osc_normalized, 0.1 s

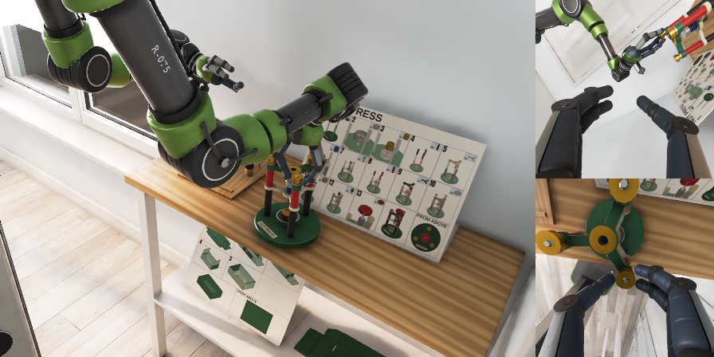R 527 -58 198, 0 0 -100, 61 -79 0, 27, tips 0 -22 146, 12 21 146, -12 22 147. L 517 236 320, 8 -98 15, 68 -6 -73, 32, tips 0 25 146, 12 -24 147, -12 -24 147. Base. Camera -32 -770 770, 47 69 -55, 85 -52 7

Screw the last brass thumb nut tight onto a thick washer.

[0.000, 0.000, 0.000, 0.000, 0.000, 0.000, 0.57, 0.000, 0.000, 0.000, 0.000, 0.000, 0.000, 0.000, 0.000, 0.000, 0.000, 0.000, 0.000, 0.000, 0.000, 0.000, 0.49, 0.000, 0.000, 0.000, 0.000, 0.000, 0.000, 0.000, 0.000, 0.000, 0.000, 0.000, 0.000]
